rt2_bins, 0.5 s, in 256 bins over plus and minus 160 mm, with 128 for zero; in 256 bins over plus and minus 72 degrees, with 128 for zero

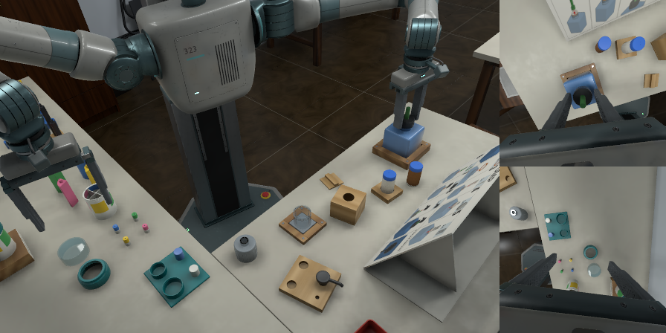R 438 -453 259, 0 0 -100, 0 -100 0, 128. L 447 443 122, 0 0 -100, 7 -100 0, 56. Base. Camera 1116 -310 833, -70 26 -67, 44 89 -11

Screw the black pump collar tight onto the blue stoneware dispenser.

0 128 128 128 128 128 128 0 128 128 128 128 128 224 143 128 128 128
